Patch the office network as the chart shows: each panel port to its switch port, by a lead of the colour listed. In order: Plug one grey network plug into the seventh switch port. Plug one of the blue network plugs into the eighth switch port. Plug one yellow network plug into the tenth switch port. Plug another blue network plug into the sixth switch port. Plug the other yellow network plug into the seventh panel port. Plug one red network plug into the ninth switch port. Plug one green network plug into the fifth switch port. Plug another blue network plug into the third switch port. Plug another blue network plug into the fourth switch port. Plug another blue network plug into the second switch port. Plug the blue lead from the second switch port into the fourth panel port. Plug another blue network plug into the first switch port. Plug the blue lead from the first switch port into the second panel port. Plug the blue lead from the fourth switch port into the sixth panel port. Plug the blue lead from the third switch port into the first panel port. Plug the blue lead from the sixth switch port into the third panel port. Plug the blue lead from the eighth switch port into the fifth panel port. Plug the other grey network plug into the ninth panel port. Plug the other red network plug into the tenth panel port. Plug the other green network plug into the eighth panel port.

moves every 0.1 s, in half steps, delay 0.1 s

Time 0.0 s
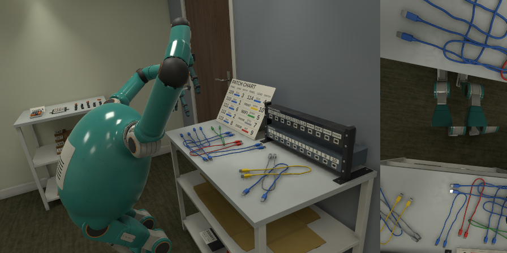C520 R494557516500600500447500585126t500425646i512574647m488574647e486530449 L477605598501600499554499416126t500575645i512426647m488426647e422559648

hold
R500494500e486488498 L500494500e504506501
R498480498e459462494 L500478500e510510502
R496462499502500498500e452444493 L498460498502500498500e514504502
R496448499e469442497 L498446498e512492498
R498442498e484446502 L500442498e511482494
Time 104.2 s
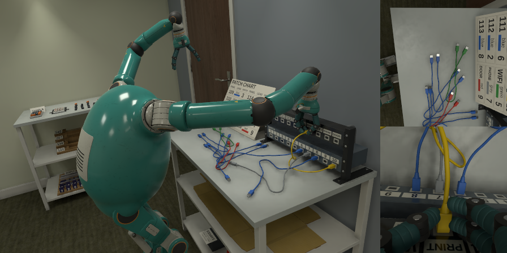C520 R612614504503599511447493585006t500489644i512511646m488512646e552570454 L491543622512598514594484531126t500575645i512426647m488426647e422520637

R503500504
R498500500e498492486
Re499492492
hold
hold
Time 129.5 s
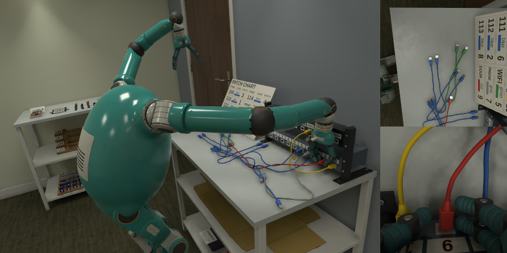C520 R620639485506599509460494591023t500480645i512519646m488519647e549575446 L492544623512598514594484532126t500575645i512426647m488426647e422520637

hold
hold
R489476496500498500500t500498500i500502500m500502500
R476452489500496500500
R457436486500488500500e481452456
R446432492498480502500
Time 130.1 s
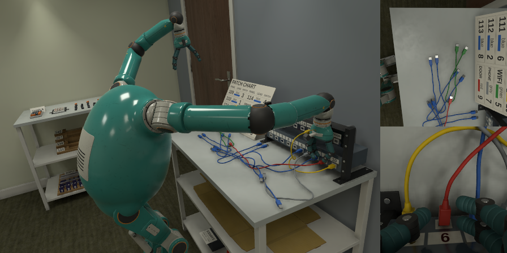C520 R615631483506599509456494589026t500478645i512521646m488521647e547569440 L492544623512598514594484532126t500575645i512426647m488426647e422520637

R449420508498476502500
R456410529498474502500
R453408550498470502500
R447420565498470502500
R437448578498470500500
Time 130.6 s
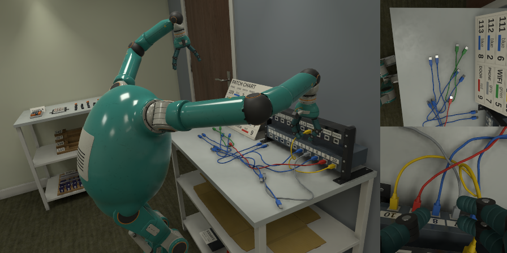C520 R601608493502600509435495576026t500478645i512521647m488521647e545560438 L491544623512598514594484532126t500575645i512426647m488426647e422520637

R429474590498470500500
R424492596498470502500
R424498598498470502500e521504545
R424500596498472500500
R424500596500472500500
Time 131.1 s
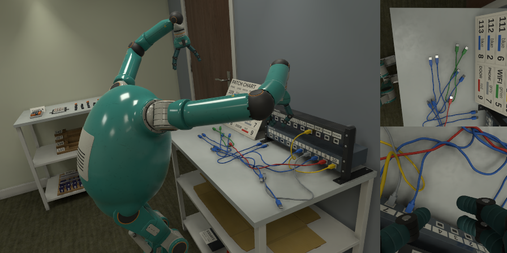C520 R583605516500600507418496557026t500478645i512521647m488521647e548561446 L492544623512598514594484532126t500575645i512426647m488426647e422520637

R422502597500472502500
R424500596498472500500
R424500596498472500500e517504586
R424502596498470500500
R424504596498470500500
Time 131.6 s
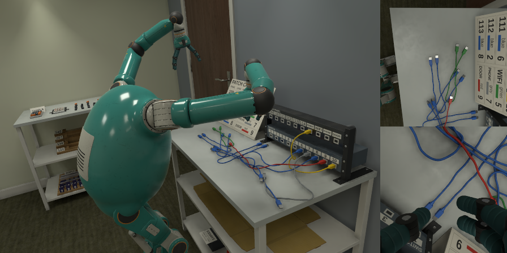C520 R560605545499600505405497530026t500478645i512521647m488521647e555564470 L491544623512598514594484532126t500575645i512426647m488426647e422520637

R425514594498470500500
R434538585500470500500
R446566571500468500500
R459588553500470500500e493542550
R471598537500474500500e495544533
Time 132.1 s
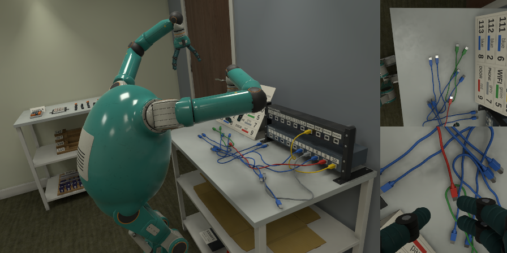C520 R543618566497600503400497502026t500478645i512521647m488521647e554572492 L491544623512598514594484532126t500575645i512426647m488426647e422520637

R480598525500476500500
R483590521500478500500
R490554514502486498500
R495518505
R500502500500500500500
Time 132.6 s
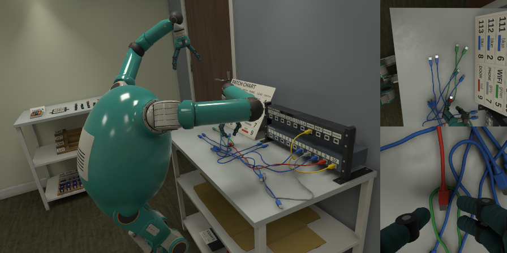C520 R540636571498600502401498487026t500478645i512521647m488521647e552581496 L491544623512598514594484532126t500575645i512426647m488426647e422521637

hold
R500500500
hold
hold
R500498500
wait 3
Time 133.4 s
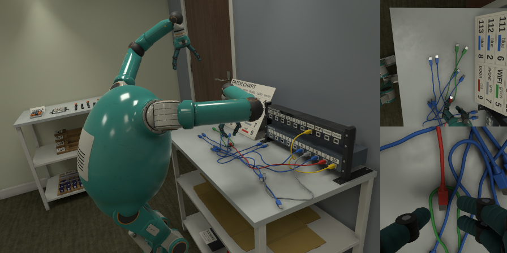C520 R540636571498600502401498487026t500478645i512521647m488521647e552581496 L491544623512598514594484532126t500575645i512426647m488426647e422521637

R500514502502504498500t500505500i500495500m500495500
R502526502501508496500
R502530502500508498500t500505500i500495500m500495500
R502526502t500503499i500498499m500498499
R500524500t500512496i500491497m500490497
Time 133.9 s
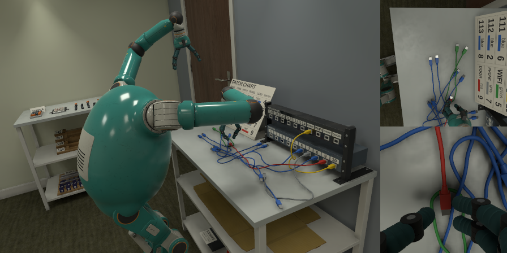C520 R540642571499600502400499492016t500483645i512516646m488516646e552584497 L491544623512598514594484532126t500575645i512426647m488426647e422521637

R500522500t500501500i500498500m500498500
R500516500i500501501m500501501
R500510500t500493502i500504501m500505501
R500512500i500504501m500504501
R500518500
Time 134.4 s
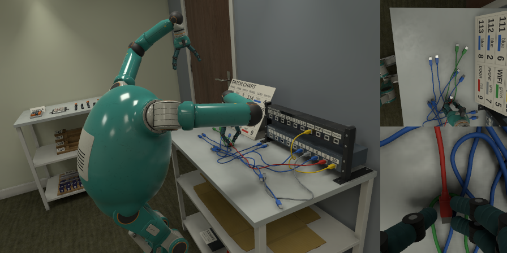C520 R540646572499600502400500492015t500483645i512516646m488516646e552586496 L491544623512598514594484532126t500575645i512426647m488426647e422521637

R500520500
R500516500t500499500
R500510500
hold
Rt500504500i500497501m500494500
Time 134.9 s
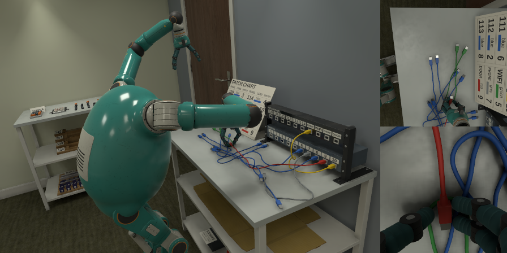C520 R540648571499600502400499492018t500482645i512516646m488517647e551587497 L491544622512598514594484531126t500575645i512426647m488426647e422521637

hold
Rt500504500i500497501m500494500
Rt500505500i500502500m500494499
Rt500507498i500496499m500493498
Rt500519491i500485495m500483493
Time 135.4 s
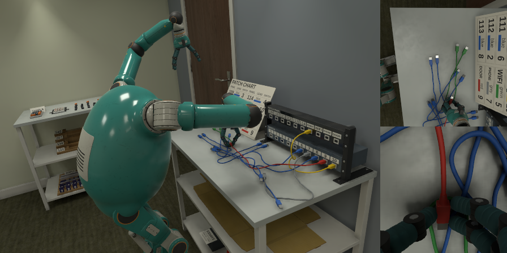C520 R540648571499600502400499491011t500486646i512516646m488512648e551587497 L491544622512598514594484532126t500575645i512426647m488426647e422521637

Rt500530482i500476490m500474487
Rt500532480i500474488m500472485
hold
hold
Rm500473485
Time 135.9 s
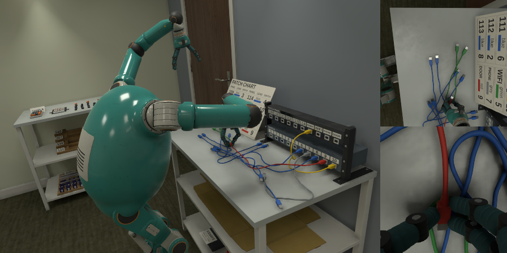C520 R540648572499600502400499492007t500488644i512514645m488511647e551587497 L491544622512598514594484532126t500575645i512426647m488426647e422521637

hold
hold
hold
hold
hold
R499482496500488498500
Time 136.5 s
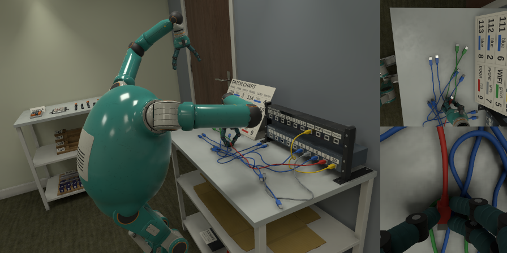C520 R540648572499600502400499492007t500488644i512514645m488511647e551587497 L491544622512598514594484532126t500575645i512426647m488426647e422521637

R491460491500474498500
R466458477500462500500
R443474458500458502500
R429486446500456502500e508488471
R425494443498456500500
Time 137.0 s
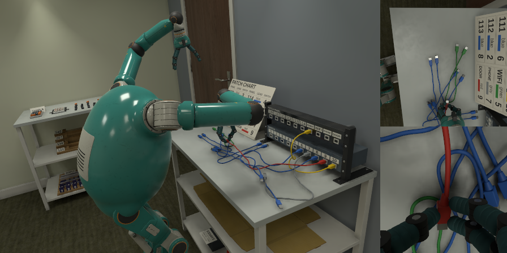C520 R531641565499600502407500463007t500488644i512513646m488511647e553583492 L491544623512598514594484531126t500575645i512426647m488426647e422521637

R424500441498456502500
R430504440498456502500
R436506441498460502500
R444510448498464502500
R455516456498470502500
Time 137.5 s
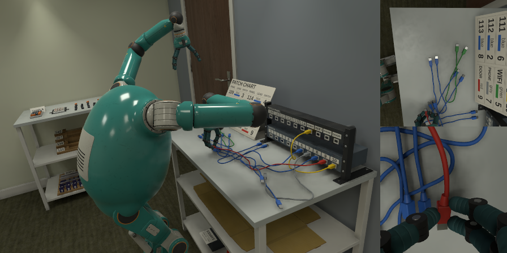C520 R512641550497600501429499430007t500488644i512513646m488511647e554584486 L491544623512598514594484531126t500575645i512426647m488426647e422521637

R465524467498478500500
R479530481498488500500
R493532493
R500522498
hold
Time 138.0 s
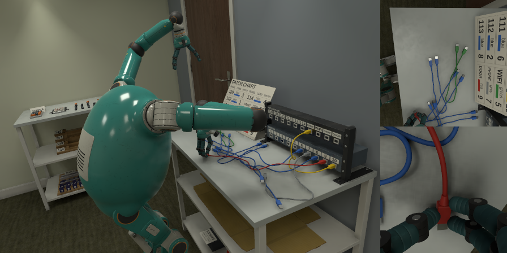C520 R505648543497600499439498420007t500488644i512513646m488511647e553588485 L491544623512598514594484532126t500575645i512426647m488426647e422521637

hold
R500502502500500500500t500516492i500487495m500486494
Rt500501500i500499500m500499500
Rt500499500i500501500m500501500
Rt500498500i500503500m500502500
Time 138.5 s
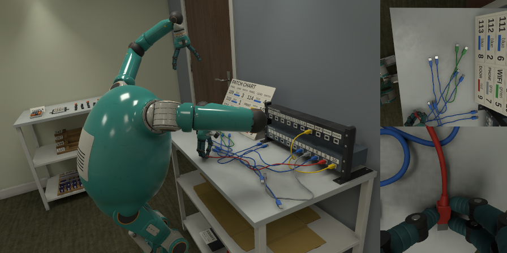C520 R505648544497600500440498420010t500486645i512514646m488512647e553588485 L491544623512598514594484531126t500575645i512426647m488426647e422521637

Rt500497499i500504499m500503499
Rt500494500i500507500m500509499
Rt500492500i500504500m500509499
Rt500495501i500502501m500506500
Rm500502500
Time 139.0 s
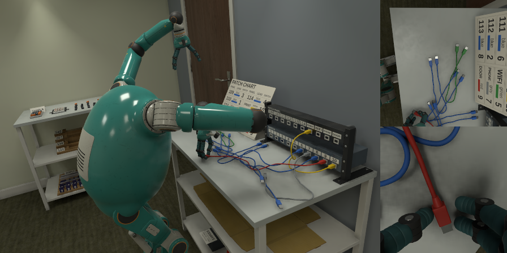C520 R505649544497600500439498420025t500479645i512520646m488521646e553589485 L491544623512598514594484532126t500575645i512426647m488426647e422521637

hold
R498488500m500499500
R496466501
R496448503i500501500
R495440505
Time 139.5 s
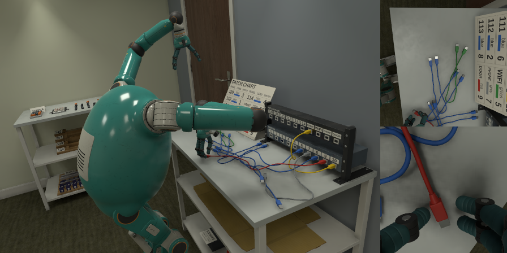C520 R505644544497600500439498420026t500478646i512520647m488521646e554585486 L492544623512598514594484532126t500575645i512426647m488426647e422521637

R497450505
R498476502
hold
hold
R500500500
hold
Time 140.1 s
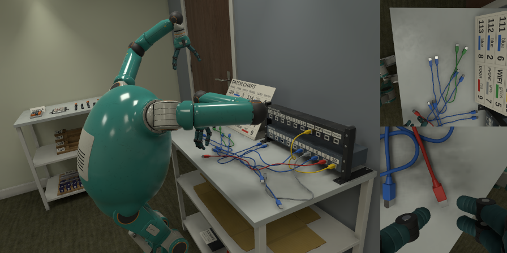C520 R504635545497600500439498420027t500478646i512521647m488521646e554581488 L492544623512598514594484532126t500575645i512426647m488426647e422521637

R501486504500502500500
R506464513500506500500
R511446521500510500500
R512436525500514500500
R514424528500516500500
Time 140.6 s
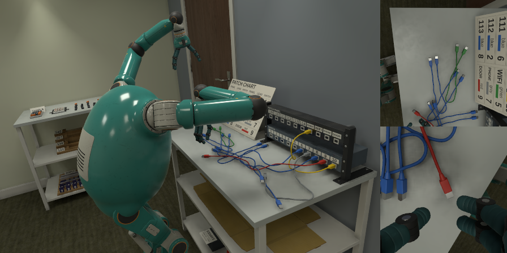C520 R506627548497600500435498424027t500478646i512521647m488521646e554577489 L491544623512598514594484532126t500575645i512426647m488426647e422521637

R517416534500518500500
R524420549500520500500
R533430572500524500500e486452545
R544450590500526498500
R550476602500524498500
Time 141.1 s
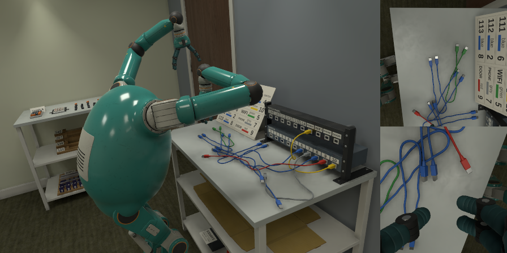C520 R514605564497600500420498440027t500478646i512521647m488521646e551563501 L491544622512598514594484532126t500575645i512426647m488426647e422521637

R553494607500522500500
R553500607502522500500
R550500602502522498500
R547500600502520498500
R547502596504520497500
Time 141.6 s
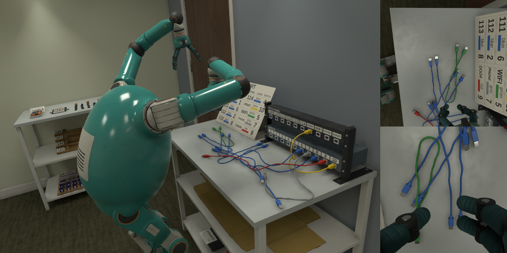C520 R527604590496600500410497456027t500478646i512521647m488521646e545562516 L492544623512598514594484532126t500575645i512426647m488426647e422521637

R546502592504518497500
R537502573502514498500
R518502538502508498500
hold
hold
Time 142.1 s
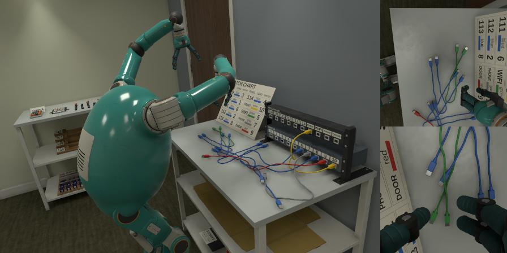C520 R535605607497600501405497468026t500478646i512521647m488521646e532560533 L491544623512598514594484532126t500575645i512426647m488426647e422521637

R502500500
hold
hold
B500501500
B501506500
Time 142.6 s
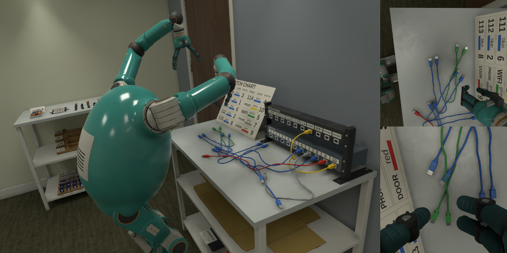C520 R535604607497600502405498467026t500478646i512521647m488521646e532560533 L491544623512598514594484532126t500575645i512426647m488426647e422521637

B502513500
B504520500
B505527500
B505531500
B505533500
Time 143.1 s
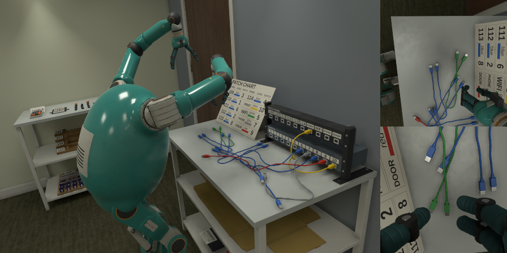C520 R531605617497600502405498467026t500478646i512521647m488521646e528560543 L487544633512598514594484532126t500575645i512426647m488426647e417521648

R498500500 B506532500
B505531500
B505527500
B504523500
B503517501
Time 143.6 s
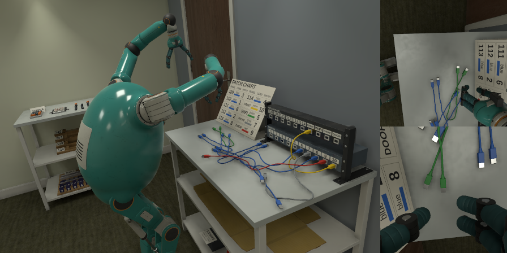C520 R524605632497600501405498467026t500478646i512521647m488521646e521560558 L480544648512598514594484532126t500575645i512426647m488426647e410521663

B501510500
hold
hold
hold
hold
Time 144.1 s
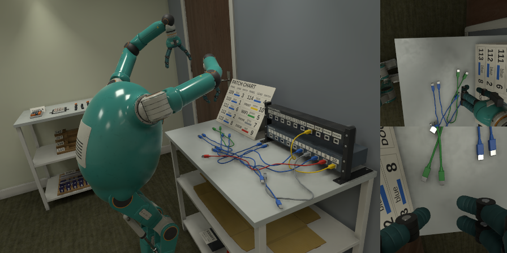C520 R523605634497600502405498467026t500478646i512521647m488521646e520560560 L479544650512598514594484531126t500575645i512426647m488426647e409521665

hold
hold
hold
R502540498
R502582498
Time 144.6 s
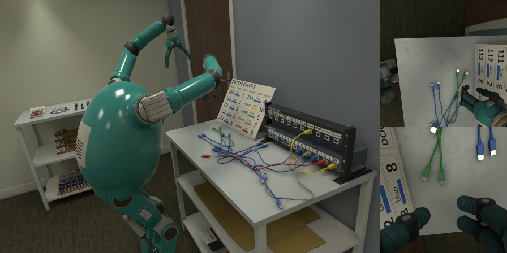C520 R523608634498600502405498467026t500478646i512521647m488521646e520562560 L479544650512598514594484531126t500575645i512426647m488426647e409520665

R502602498
R500598500
R498596500
R498586500
R500552500
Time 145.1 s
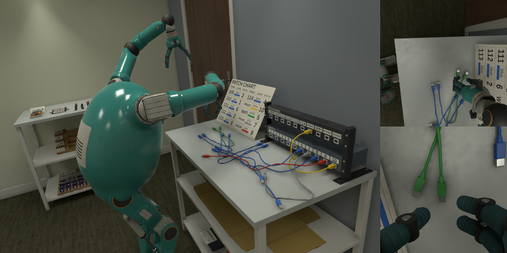C520 R523632634497600501406498467026t500478646i512521647m488521646e522574559 L479544650512598514594484532126t500575645i512426647m488426647e409521665

R500518500e502504498
Re502492498
hold
hold
R502526500t500501500i500499500
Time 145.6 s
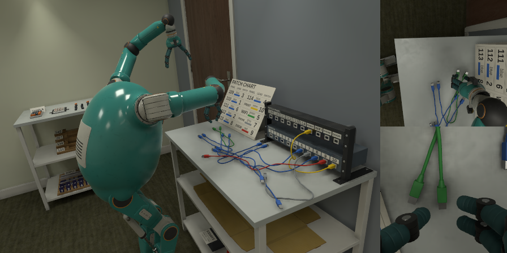C520 R523636634498600502406498467026t500478646i512521647m488521646e522577558 L479544650512598514594484532126t500575645i512426647m488426647e409521665

R504548499t500505498i500496499m500497499
R502552500t500501500i500499500m500500501
R502542502t500504499i500497499m500497499
R502536500502502500500t500499500i500501500m500500501
R500530500t500499500
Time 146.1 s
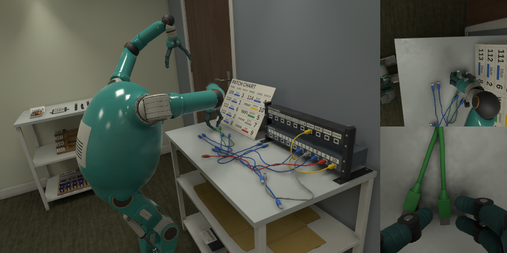C520 R523648634498600502405498468021t500481645i512519646m488519646e521584558 L479544650512598514594484532126t500575645i512426647m488426647e409521665

R500518500500500500500t500498501i500501501
hold
hold
Rt500503501i500496500m500495500
Rt500504501i500495500m500494500
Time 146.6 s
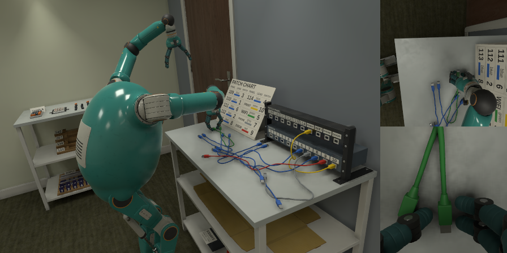C520 R523649634498600502405498468021t500481645i512519647m488519647e520585558 L479544650512598514594484532126t500575645i512426647m488426647e409521665

Rt500505500i500495500m500494499
Rt500506500i500495500m500494500
Rt500506500i500495500m500494500
Rt500501500i500494500m500497500
Rt500507497i500495498m500494497
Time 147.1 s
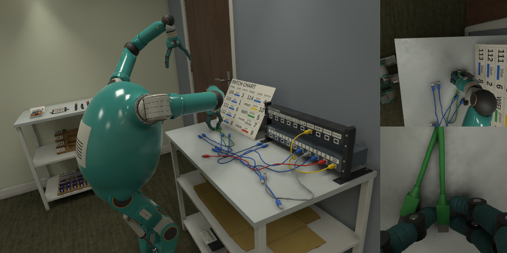C520 R524649634498600502405499468011t500485646i512513647m488512648e520584558 L479544650512598514594484532126t500575645i512426647m488426647e409521665

Rt500520490i500486493m500485493
Rt500531481i500478488m500477488
Rt500533480i500476487m500475487
Rm500475486
Rt500531481
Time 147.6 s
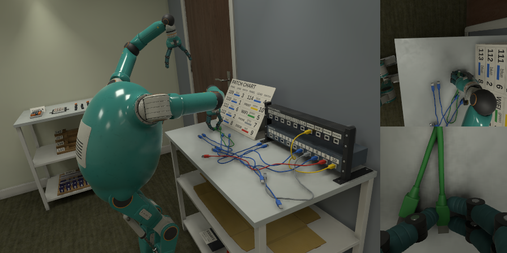C520 R523650634498600502405499468007t500487644i512511646m488511646e520585558 L479544650512598514594484532126t500575645i512426647m488426647e409521665

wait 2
R499474496500502500500
R502444490500506500500
R511420480500514500500
R519418465500524502500e535456464
R530424445500530502500
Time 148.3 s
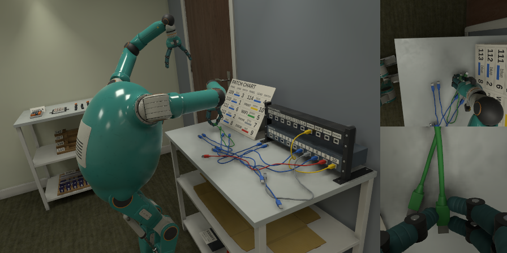C520 R525637631498600502403499475007t500487644i512511646m488511646e526577553 L479544650512598514594484532126t500575645i512426647m488426647e409521665

R540434427500534502500
R547458412500538502500
R552480403500538502500
R554494399500536502500
R554498399500534502500e533496396
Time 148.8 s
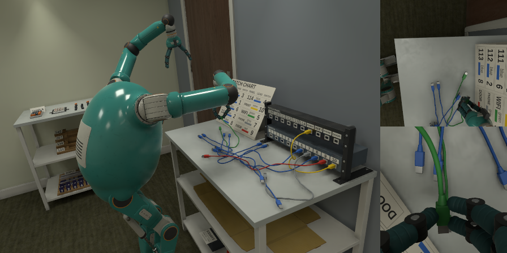C520 R537625609498600505400498508007t500487644i512511646m488511646e539574529 L479544650512598514594484532126t500575645i512426647m488426647e409521665

R555500399500532502500e525492395
R555500399500532502500
R554502399500534502500
R554502401500534502500
R554500401502534502500
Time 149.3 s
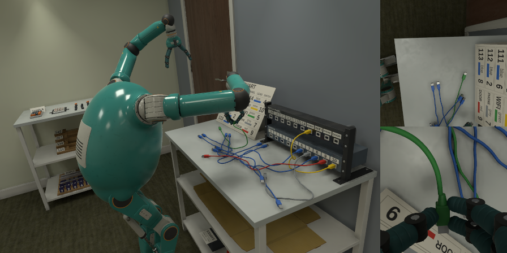C520 R551625581499600507408496539007t500487644i512511646m488511646e542573501 L479544650512598514594484532126t500575645i512426647m488426647e409521665

R554500403502534500500
R552502401500532500500e485480415
R552502403500532500500
R554500403500534500500
R552500403502534500500
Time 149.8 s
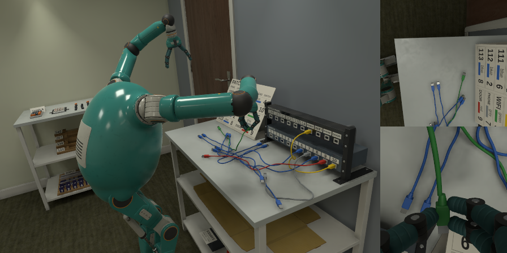C520 R566625554501600508424496565007t500487644i512511646m488511646e538568478 L479544650512598514594484532126t500575645i512426647m488426647e409521665

R552500403502532500500
R552500403502532500500
R552502405502532500500
R555508411500532500500
R558524429500526500500
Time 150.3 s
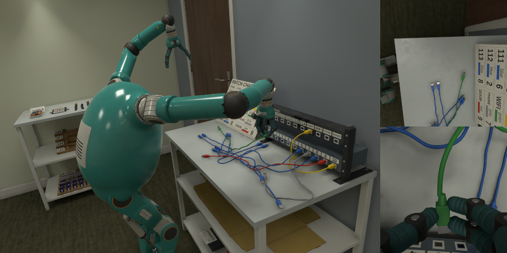C520 R580625527504599509448494585007t500487644i512512646m488511646e531564463 L479544650512598514594484532126t500575645i512426647m488426647e409521665

R560542453500520500500e503510504
R554554484
R546554507500504498500
R541546518
R539524518
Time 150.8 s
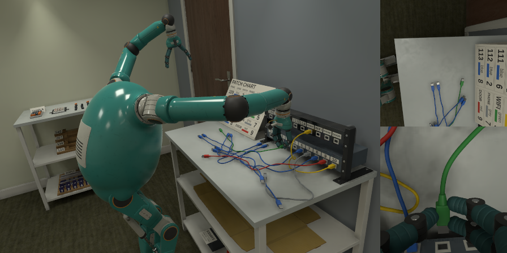C520 R594637520505599509459494591007t500487644i512512646m488511646e534571469 L479544650512598514594484532126t500575645i512426647m488426647e409520665

R524510511
hold
R500500500
hold
hold
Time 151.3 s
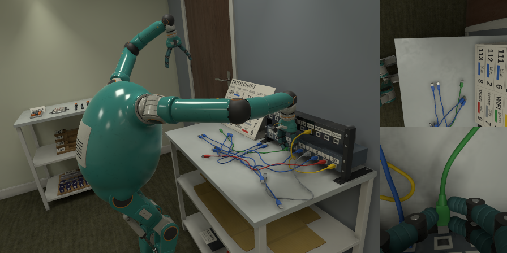C520 R598639522505599509459494591007t500487644i512512646m488511646e536573472 L479544650512598514594484532126t500575645i512426647m488426647e409520665

hold
R511500504500498500500
R521500507
R520500509
R515500508
R517498507
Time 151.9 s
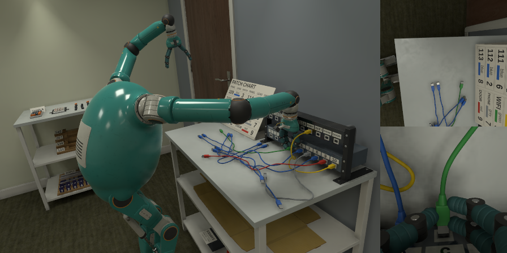C520 R602639523505599509458494591007t500487644i512512646m488511646e538574477 L479544650512598514594484532126t500575645i512426647m488426647e409520665

R522498509
R522498509500500498500t500530482i500475487m500474486
R517498507t500524488i500481491m500480490
R509500505t500508497i500493498m500493498
R500500502t500499500i500501500m500501500
